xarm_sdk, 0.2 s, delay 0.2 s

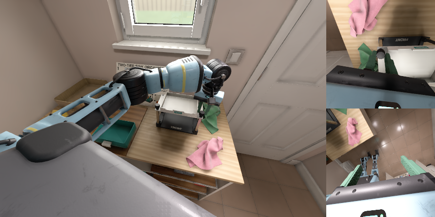R 351 -289 457, 1 1 -100, 0 -100 -1, 110. L 580 36 196, 0 0 -100, 3 100 0, 25. Base. Head 27 44. Camera 152 37 583, 64 33 -70, 46 -89 0
right.set_servo_cartesian([350.8, -288.8, 457.5, -179.7, -0.3, 0.0])
right.set_gripper_position(850)
left.set_servo_cartesian([579.8, 36.3, 196.0, -179.8, 0.0, 178.4])
left.set_gripper_position(189)
base.move(0.0, 0.0, 0.0)
head.move(27.3, 44.1)

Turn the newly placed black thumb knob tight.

right.set_servo_cartesian([350.3, -288.6, 458.0, -179.7, -0.3, 0.0])
left.set_servo_cartesian([579.3, 37.1, 196.0, -179.8, 0.1, 126.1])
left.set_gripper_position(111)
base.move(-0.1, 0.1, 0.0)
